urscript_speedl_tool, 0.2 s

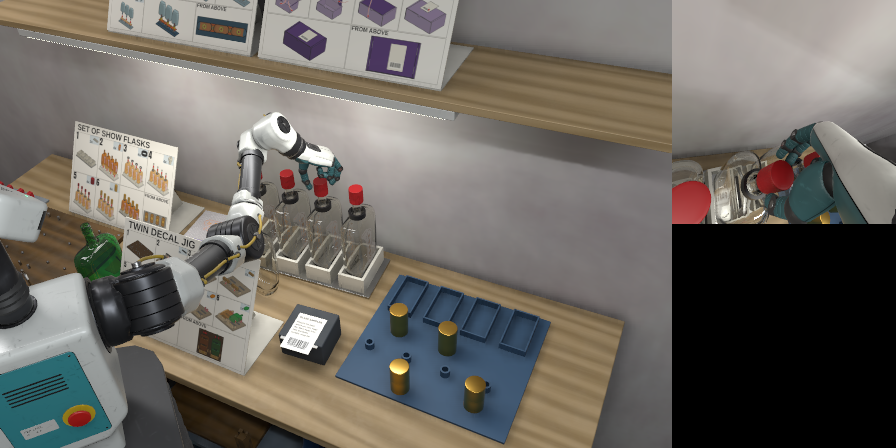R -122 1022 1373, 0 100 -1, 93 0 38, 44, tips 15 17 124, 24 76 126, 6 76 125, -10 41 60, -22 40 55. Base. Camera 1328, -5 65 76, 100 8 0

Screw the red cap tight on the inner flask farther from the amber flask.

speedl(in_tool([-0.004, 0.001, 0.002, 0.01, 0.02, -1.62]), a=5)
rq_move(140)
set_thumb([-0.001, 0.006, 0.000])
set_index([0.000, 0.000, 0.000])
set_middle([0.000, 0.000, 0.000])
set_ring([0.000, -0.007, 0.026])
set_little([0.005, 0.000, 0.017])
set_base([0.000, 0.000, 0.00])
